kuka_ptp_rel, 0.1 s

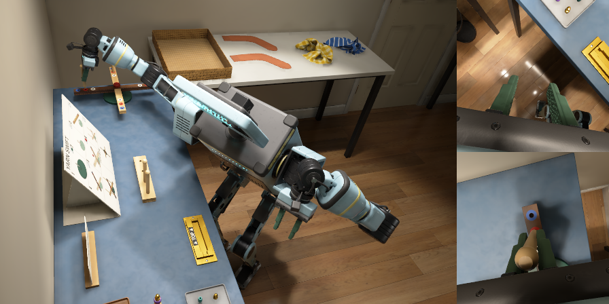R joints -48 73 124 61 73 -105 -17, 210 -844 127, 23 -18 -96, -57 -82 1, 13. L joints 156 77 -71 130 110 -110 56, 385 349 193, 34 0 -94, 0 -100 0, 44. Torso joints 226. Base. Camera 1159 577 1147, -65 -39 -65, -60 79 12

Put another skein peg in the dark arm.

R: PTP_REL {A1 0.40, A2 -0.35, A3 -1.16, A4 0.39, A5 0.49, A6 0.61, A7 0.22}
R: GRIP(0.0)
